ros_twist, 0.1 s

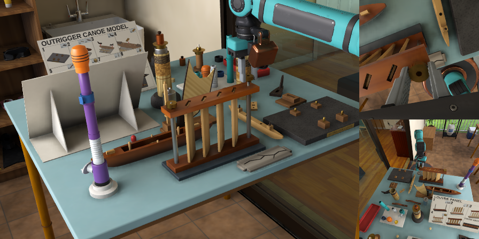R 529 314 233, 0 0 -100, 20 -98 0, 29. Camera -693 697 724, 89 -12 -44, -17 -98 -7

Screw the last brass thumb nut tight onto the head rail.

twist: {linear: {x: -0.001, y: -0.001, z: -0.031}, angular: {x: 0.00, y: 0.00, z: 0.00}}
gripper: {position: 0.000}
